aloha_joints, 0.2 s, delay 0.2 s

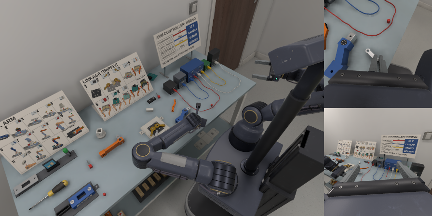R joints 15 -46 -65 123 42 76 62, 172 -422 298, 97 24 -7, 24 -97 7, 110. L joints 19 76 68 126 73 -48 34, 331 -113 37, 13 -63 -77, -98 -21 1, 4. Torso joints 501. Base. Camera 37 556 1007, 43 -49 -76, -80 -60 -6
[0.333, 1.321, 1.186, 2.195, 1.276, -0.838, 0.594, 0.04, 0.265, -0.801, -1.130, 2.140, 0.734, 1.329, 1.075, 1.00, 0.501, 0.000, 0.000, 0.000]

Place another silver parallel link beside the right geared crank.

[0.339, 1.209, 1.291, 2.240, 1.274, -0.957, 0.857, 0.00, 0.270, -0.801, -1.123, 2.138, 0.736, 1.332, 1.081, 1.00, 0.499, 0.000, 0.000, 0.000]
